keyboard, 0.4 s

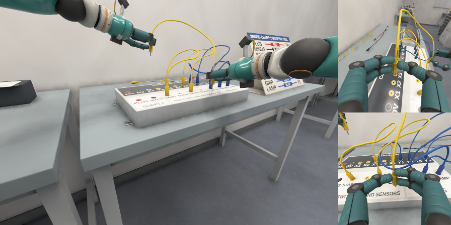R 147 76 489, -47 27 84, 87 2 49, 5, tips 0 -13 130, 12 8 130, -12 12 131. L -62 -24 549, 72 34 61, 65 -2 -76, 6, tips 0 13 130, 12 -8 131, -12 -11 132. Base. Head 0 23. Camera 983, 0 39 92, 100 0 0

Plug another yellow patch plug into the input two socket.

R> a19 r1 w33 x5 L> d4 f68 w6 i3 e7 l4 x6
